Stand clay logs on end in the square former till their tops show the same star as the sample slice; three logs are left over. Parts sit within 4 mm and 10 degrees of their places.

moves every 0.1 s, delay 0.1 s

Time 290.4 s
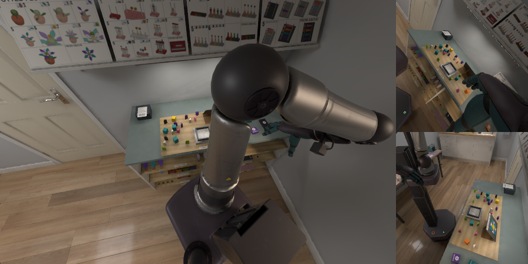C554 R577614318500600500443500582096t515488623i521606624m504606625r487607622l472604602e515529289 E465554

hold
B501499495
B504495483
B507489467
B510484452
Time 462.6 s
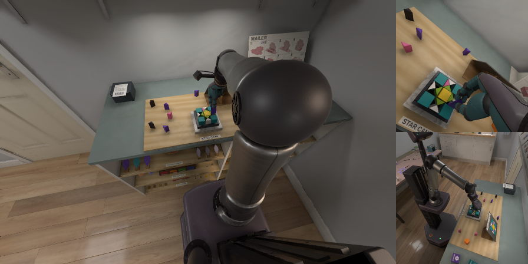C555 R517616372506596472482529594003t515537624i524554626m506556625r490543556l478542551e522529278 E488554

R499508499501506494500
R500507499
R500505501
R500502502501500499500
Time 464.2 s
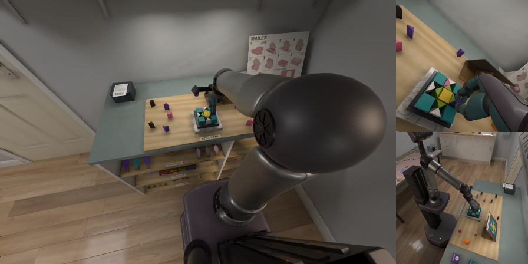C555 R518623370506600494488506599003t515537624i525554626m506556625r490543556l478542551e529528269 E488554

R501511494508500502500
R501507496505500501500
hold
R501501499
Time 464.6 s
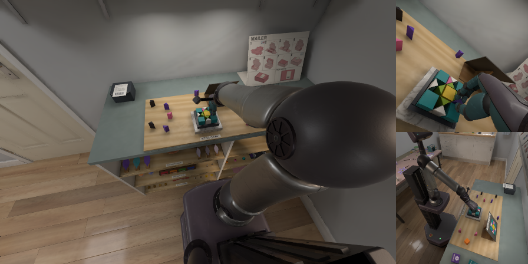C555 R518626369504600502488499599003t515537624i525554626m506556625r490543556l478542551e530528267 E488554

hold
hold
Rt502509497i498494498m500496498
Rt501503499i499498499m500499499
Rt500499500i500501500m500501500
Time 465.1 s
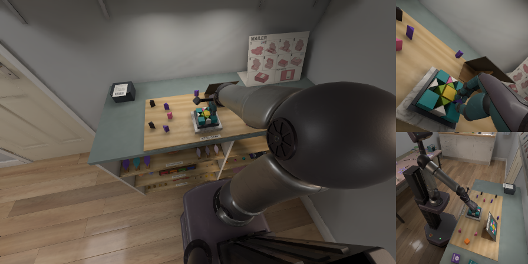C555 R518626369504600502488498599004t515536624i524555626m506556625r490543556l478542551e530528267 E488554

Rt500497500i500503500m500503500
Rt500495500i500505500m500505500
Rt500490500i501512499m500511500r500498504l501498503
Rt500494500i499510499m500508500l500499503
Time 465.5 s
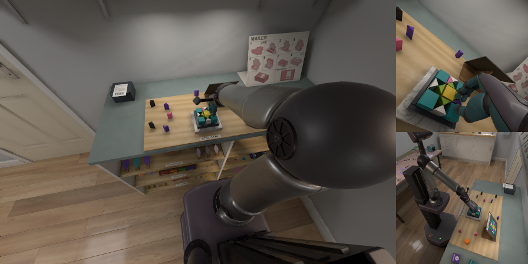C555 R518626369504600502488499599017t515530625i525561626m506563625r490543557l478541552e530528267 E488554

Ri499506500m500504500r500498507l500498505
Ri499501500r500500504l500499503
Rm500499500r500500504
R500498500l500500502
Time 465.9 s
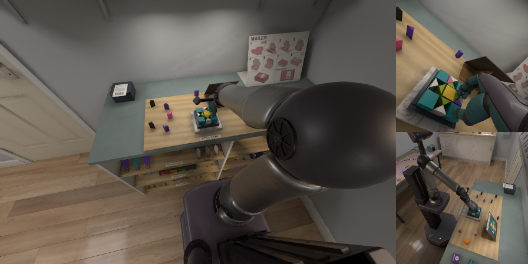C555 R518626369504600502488499599025t515527624i524567625m506567625r490541563l478540556e530528267 E488554

R497491501r500500502
R491483503500501500500r500500502
R474478510500502501500r500499501l501500501
R457478517500503501500r500499501l501500501
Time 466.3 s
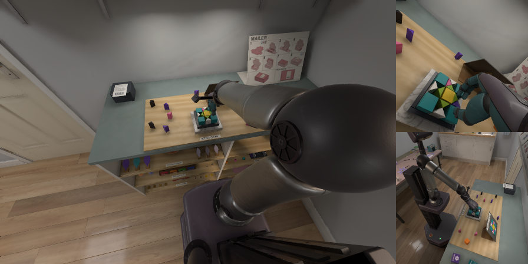C555 R515622371504600502488498599024t515527624i524567625m506566625r490541566l478540558e531528266 E488554

R443483523500504501500
R437489526500505501500l500499501
R434494526500506501500e460505529
R434497526500506501500l500500501
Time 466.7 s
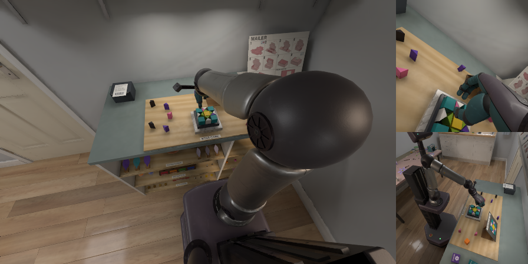C555 R495618379503600501494499600024t515527624i524567625m506566625r490540566l479539559e522529274 E488554

R433499526500506502500
R434501526500506502500
R435505526499506502500
R436510525500506501500
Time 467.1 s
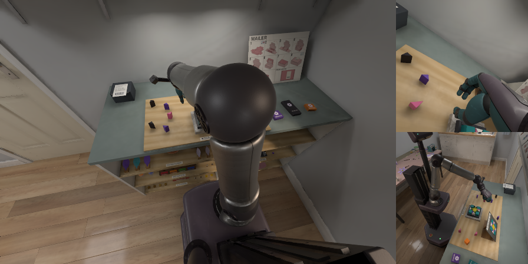C555 R473618387502600500501500600024t515527624i524567625m506566625r490540566l479539560e507533284 E488554

R439520524500506502500
R445529521500505502500
R462533515
R478531509500502501500
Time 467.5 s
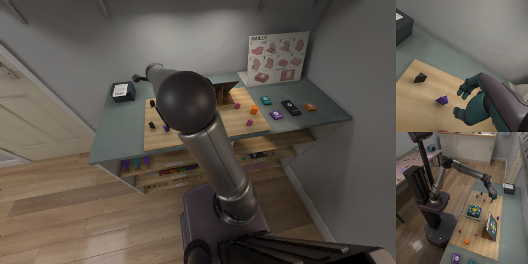C555 R455626395500600499507501600024t515527624i524567625m506566625r490540566l479539560e492542293 E488554

R491520503
R498510500
hold
hold
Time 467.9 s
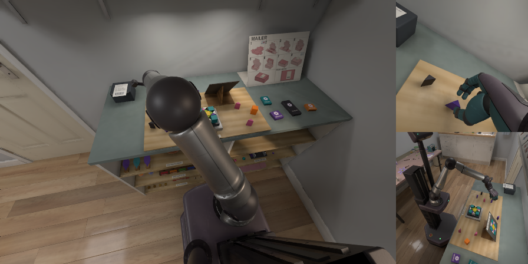C555 R452632396500600500508500600024t515527624i524567625m506566625r490540566l479539560e488544294 E488554

hold
R501506500t500505500i500496500m500495500
R501512499
R501512499t500505500i500495500m500494500
Rt500505500i500495500m500494500
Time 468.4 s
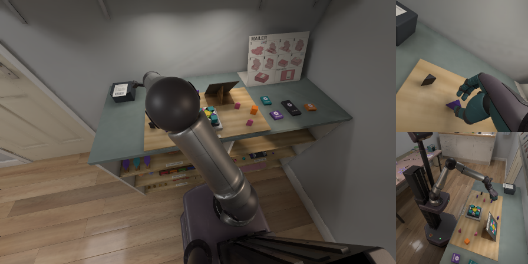C555 R452634396500600500508500600016t515531624i524563625m506562626r490540566l479539560e487545295 E488554

R501502499501501500500t500504500i500495500m500494500
Rt500505500i500495500m500494500
Rt500500499i500495500m500499499
R501500500500500500500i500495500
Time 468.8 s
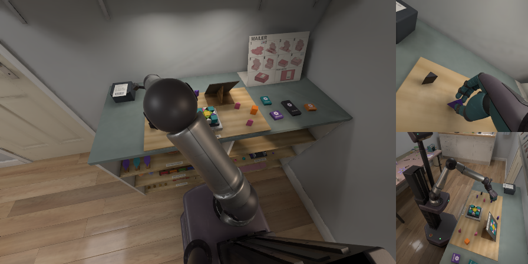C555 R452635396500600500509500600007t515535625i524557625m506556626r490540566l479539560e486545295 E488554

Ri500494500
R501497500t500505499i499499499m500497499
R502489499t501512497i499497498m500494498r500501498l500500498
R504478498499503500500t502514496m500494498r500500497l501500497
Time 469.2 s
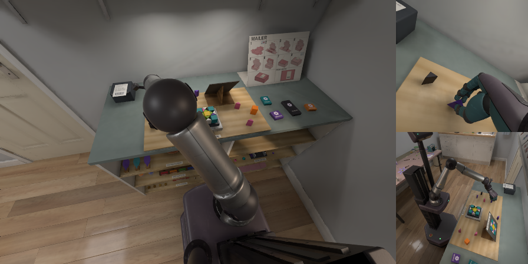C555 R452635396500600500509500600006t515534624i524554626m506556625r490540566l479539560e487545295 E488554

R511463494498510501500i499495498r500500497
R521453489496518501500t501511497m499493497r500500497l501501497
R536454481494526502500r500500497
R548461474493532502500t501512496i498493497r500500497l500500498
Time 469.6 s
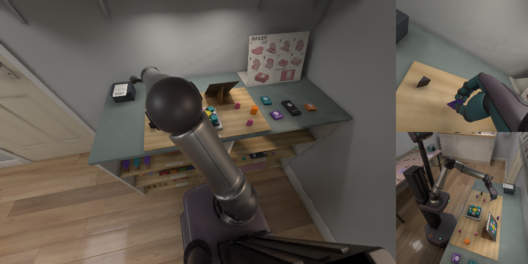C555 R456624394499600498521503598004t515536624i524555625m506556625r490540562l479540556e491541290 E488554

R557474469492537503500t501514495m500492496r500500497l500500498
R561483466492539504500t501516495i498492497l500500498
R564491466492541505500r500501497l500501498
R565496465492542506500l500501498
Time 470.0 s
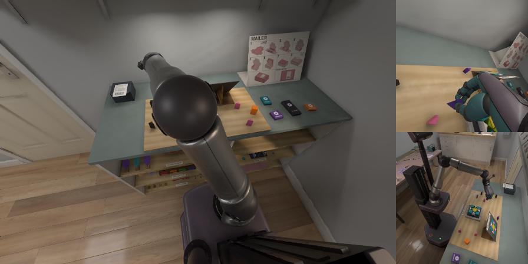C555 R474615384492599491558512581004t515537624i524555625m506556625r491540559l479540553e497537284 E488554

R566499464493542507500
R566500463494540508500m499491496r499501499l500501499
R565501463495537507500
R563502464496532506500
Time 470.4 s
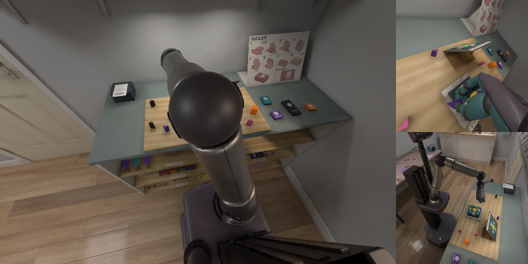C555 R494614372479597491586523545003t515537624i524555625m506556625r490542557l478542551e506533279 E488554

R552504470497524505500r500502499
R538506478498516503500
R522505487
hold
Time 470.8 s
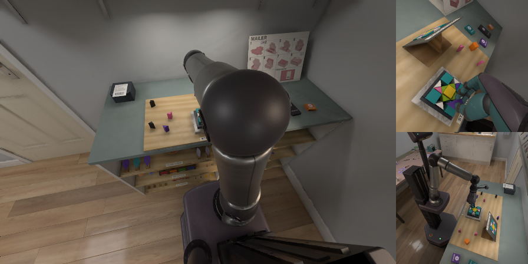C555 R509616364472596494593529521003t515537624i524555625m505556625r490543556l478542551e513530275 E488554

R504501497500501500500
hold
hold
hold
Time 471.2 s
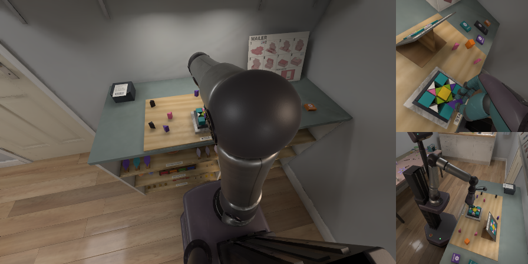C555 R511616363471596495594529519003t515537624i524555625m505556625r490543556l478542551e514530275 E488554

R501502500499498501500
R502505501498496501500
R502507501
R502506501499498501500
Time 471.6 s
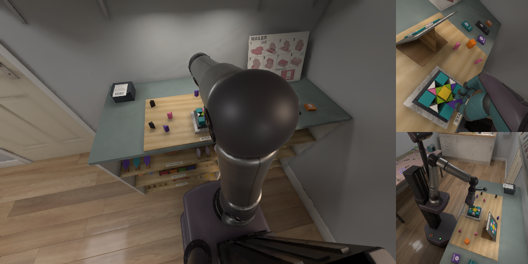C555 R511618363471595492593530521003t515537624i524555625m505556625r490543556l478542551e513530276 E488554

R503504500
R504502500500500499500
R500502499501500493500
R495503498502500487500
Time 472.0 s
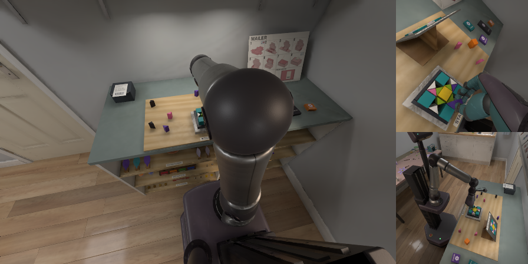C555 R512619363473596492593529521003t515537624i524555625m505556625r490543556l478542551e512531276 E488554

R494503498502500488500e484504499
R497501499502500493500t500515494i497491496e489503499
R500500499
hold
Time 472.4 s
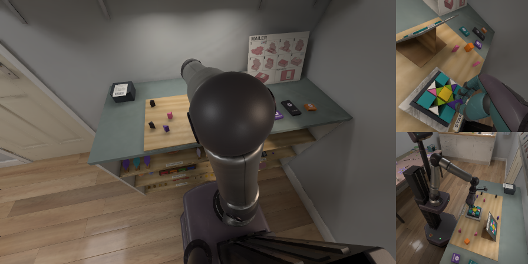C555 R511620363483598494596518522003t515537624i523555625m505556625r490543556l478542551e508531276 E488554

hold
hold
R497505499501500493500
R493511498503500488500
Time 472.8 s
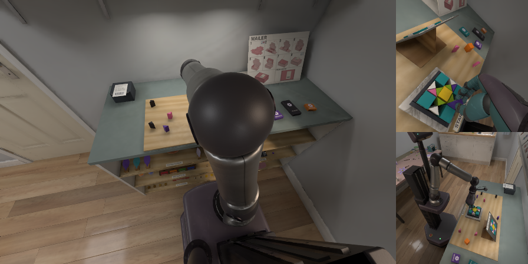C555 R510620363484599494596517522003t514537624i523554625m505556625r490543556l478542551e508532276 E488554

R492516498503500486500
R494516498503500488500
R497512498501500492500
R498507499501500495500
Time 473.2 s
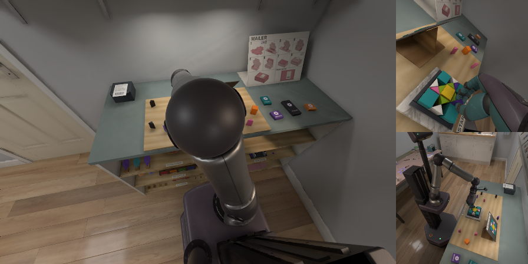C555 R509625363499600497597502522003t514537624i523554625m505556625r490543556l478542551e500534277 E488554

hold
hold
R501500499
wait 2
Rt501508497i499496498m500496498
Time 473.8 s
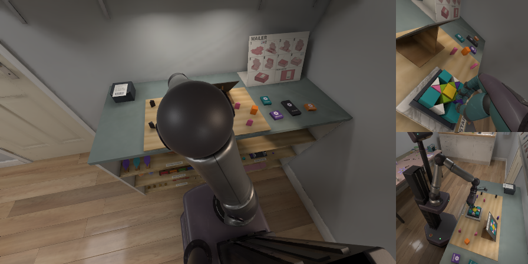C555 R508626363501600498597500522003t514537624i523554625m505556625r490543556l478542551e498535277 E488554

Rt500499500i500499500m500499500
Rt500498500i500502500m500502500
Rt500496500i500504500m500504500
Rt500492500i500511500m500510500r500499502l500499501
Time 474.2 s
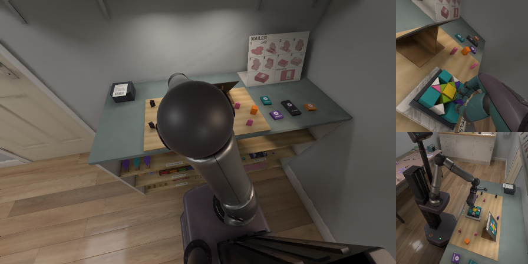C555 R508626363501600498597500522009t514534624i523557625m505558626r490543556l478542551e498535277 E488554

Ri500511500m501510500r500496504l500500503
Ri500506500m501506500r500499505l500499504
Rt501499500m501501500r500499503
R504497501500499500500i501499500r500501504l501497504
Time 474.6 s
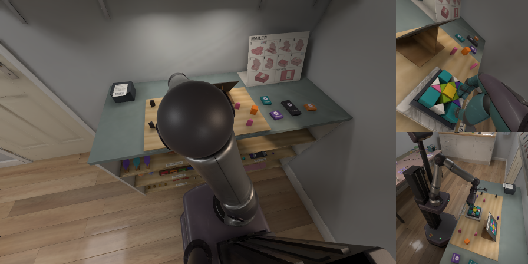C555 R508626363501600498597500522025t515527624i523567625m506567626r490541561l478541555e498535277 E488554

R509493504500497500500i501500500l501498503
R520492512500492500500r500500503l501499503
R534493523500485500500r500500502
R546496531501477501500
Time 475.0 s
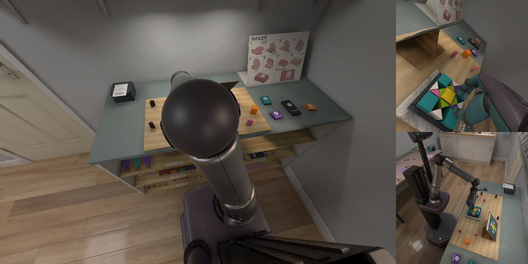C555 R513624366501600497595500530024t515527624i524566625m506566626r490541564l479539559e501534278 E488554

R553497536501470501500r500499501
R556498537501465501500r500499501
R557499538501462500500
R555500537502462500500
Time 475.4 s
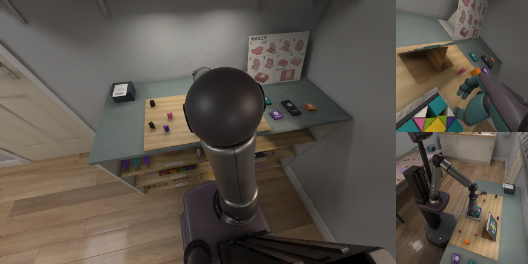C555 R530624379500600497578502562024t515527624i524567625m506566626r490540566l479539559e509532281 E488554

R552501535502464500500
R550503533502467501500e525501525
R550507533502469501500e525504532
R550512532503472500500e527507537
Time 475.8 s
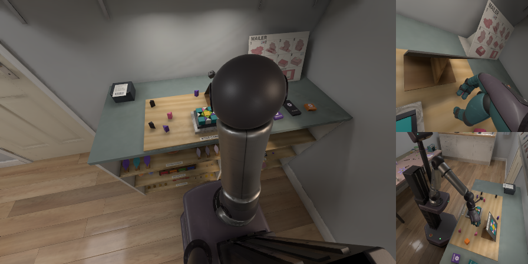C555 R546626390500600497548502587024t515527624i524567625m506566626r490540566l479539559e517532290 E488554

R540516526503479500500
R527518517503486500500
R514514508
hold
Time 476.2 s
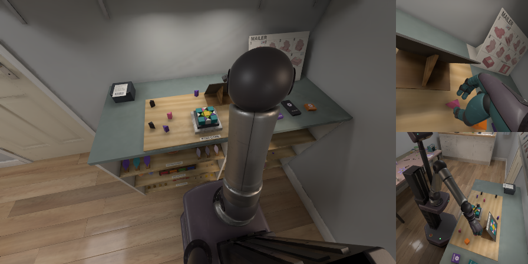C555 R557631397500600500530500595024t515527624i524567625m506566626r490540566l479539559e525534299 E488554

hold
hold
hold
R499507499t500504500i500496500m500494499
R498513499500501500500
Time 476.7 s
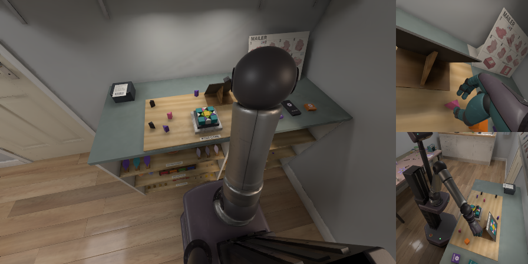C555 R557632397500600500530500595024t515527624i524566625m506566626r490540566l479539559e526535299 E488554

R498513499t500504500i500495500m500495500
Rt500503500i500495500m500496500
Rt500503500i500495500m500496500
Rt500503500i500495500m500495500
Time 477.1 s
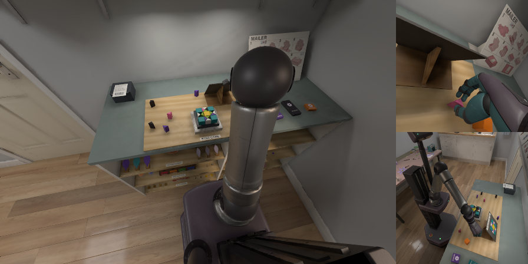C555 R557635397500600500531500595012t515532624i524560625m506559625r490540566l479539559e525535301 E488554

Rt500504500i500495500m500496500
Rt500499500i500495500m500501500
Ri500495500m500501500
R501498499t500505499i499499499m500497499
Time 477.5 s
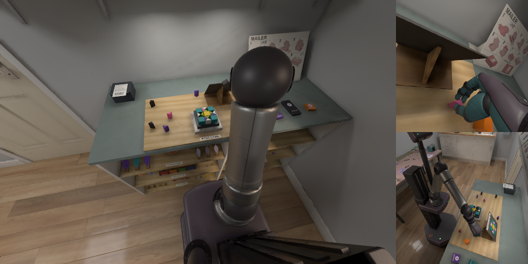C555 R557636397500600500531500595008t515533624i524554626m506557625r490540566l479539559e525535301 E488554

R501491499t501512497i498497498m499494498r500500498l500501498
R499480499499499500500r500500497l501500497
R492465496498496501500t501511496i499496498m500494497r500500497l501500497
R484454491496493501500t501511496i499495498r500500497l501500498
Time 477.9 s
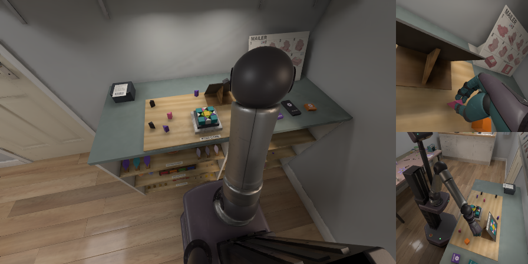C555 R556632397500600500530500595005t516535624i523555625m506556625r490540563l479539557e525534298 E488554

R471454484494490502500i499494498r500500497l500500498
R459461479493488502500r500500497l500500498
R450473475491486501500t500512497m499493497r500500497l500500498
R445482472491484501500t501514495i498493497m499492496r500501497l500501498
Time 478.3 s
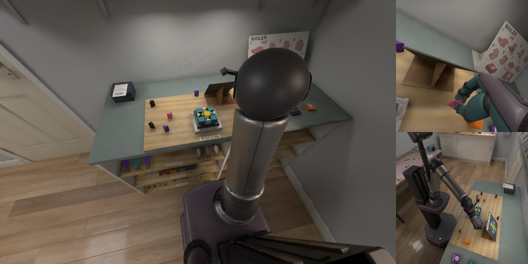C555 R546618392498600493519507598004t516536624i524554625m507556625r491540560l479539554e525531288 E488554

R442490471490483501500t501516495m499491496l500501498
R441494470490483501500
R440497470490484500500r499501499l500501499
R440499470491484500500i499492497
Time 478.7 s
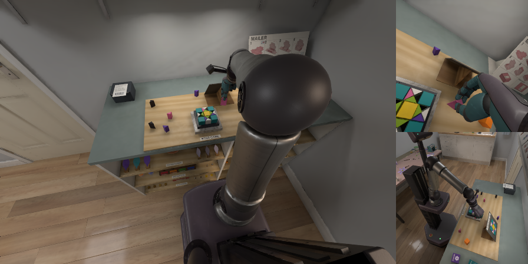C555 R527615383500598482500518598004t516536624i523554625m506556625r491541557l479540552e525529281 E488554

R440500469491486500500
R443501471492488500500r500501499l500501499
R454503476494491500500
R467505482497494500500
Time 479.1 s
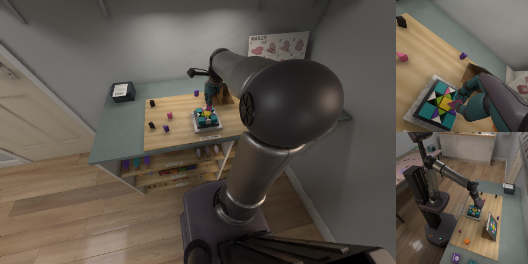C555 R508615373504596473485527595004t516536624i524554625m506556625r490542556l478542551e525529278 E488554

R482505489
Rt500510497i498496499m500493497r500501500
hold
Ri498495498
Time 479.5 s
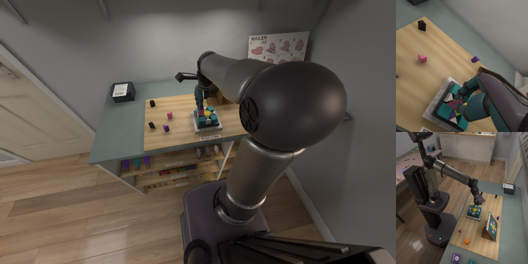C555 R501616369506596472481529594004t515536624i524554625m506556626r490543556l478542551e525529277 E488554

hold
hold
R501502501499499498500
R501506502498498497500
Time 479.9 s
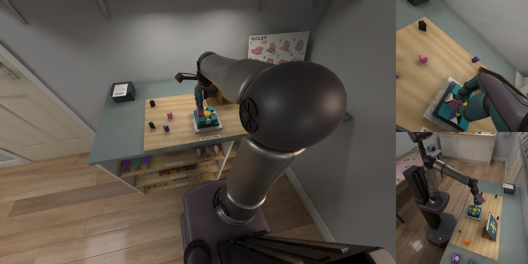C555 R501616369506596472481529594005t515536624i523554625m507556626r490543556l478542551e525529277 E488554

R500507502498498497500
R500507501
R500504502
R501502502501500500500
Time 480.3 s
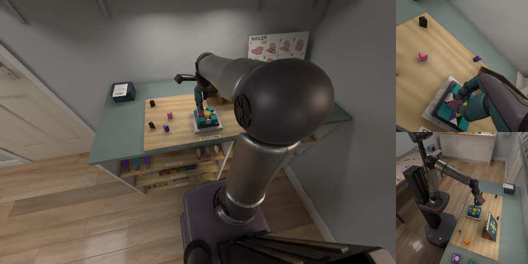C555 R501619370509595470481531593005t515536624i523554625m507556626r490543556l478542551e523529280 E488554

R502502498507500502500
R502503493513500503500
R502502492512500503500
hold
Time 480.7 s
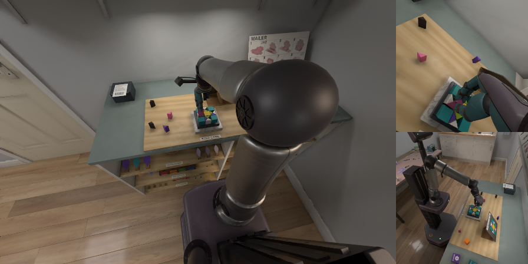C555 R502620369507597478480523595005t515536624i523554625m507556626r490543556l478542551e526529275 E488554

R501500498503500500500
hold
hold
hold
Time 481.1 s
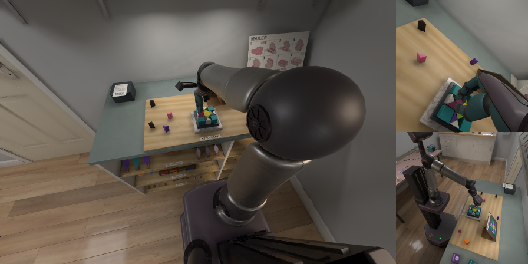C555 R502620369507598482480519596005t515536624i523554625m507556626r490543556l478542551e526528274 E488554

R502505496507500502500
R502511493513500503500i500496498
R503516491514500503500
R502516491512500502500
